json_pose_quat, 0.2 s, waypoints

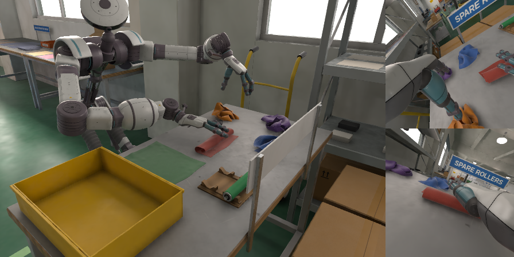R 833 29 843, 46 21 -86, 89 -5 46, 33, tips 73 128 92, 38 177 119, 6 186 130. L 823 263 1042, -1 0 -100, -100 -7 1, 119, tips 22 14 152, 30 -130 154, 6 -130 154. Base. Camera 1516 -961 1465, -56 71 -42, 78 62 1
{"right": {"position": [0.833, 0.029, 0.843], "rotation": [0.094, 0.681, 0.683, 0.245], "gripper": 0.033, "thumb": [0.073, 0.128, 0.092], "index": [0.038, 0.177, 0.119], "middle": [0.006, 0.186, 0.130]}, "left": {"position": [0.823, 0.263, 1.042], "rotation": [0.003, 0.733, -0.681, -0.001], "gripper": 0.119, "thumb": [0.022, 0.014, 0.152], "index": [0.030, -0.130, 0.154], "middle": [0.006, -0.130, 0.154]}, "base": [0.000, 0.000, 0.000]}

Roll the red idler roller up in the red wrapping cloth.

{"right": {"position": [0.819, 0.028, 0.836], "rotation": [0.093, 0.682, 0.684, 0.243], "gripper": 0.034, "thumb": [0.072, 0.128, 0.092], "middle": [0.006, 0.191, 0.125]}}
